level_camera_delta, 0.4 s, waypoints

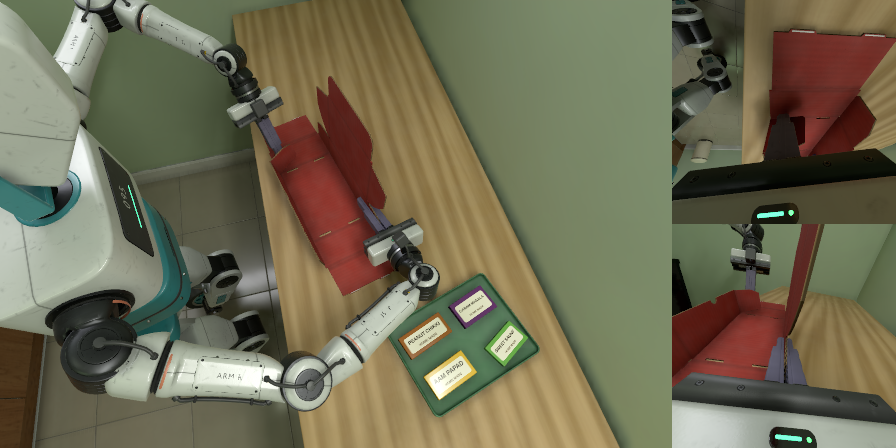R 43 784 419, -43 26 86, 90 0 45, 2. L -176 791 571, 35 81 -47, 80 0 60, 0. Base. Camera 1685, -3 91 42, 100 3 0

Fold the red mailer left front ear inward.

R499500500500498500498 L530501462500526500500 B500500500
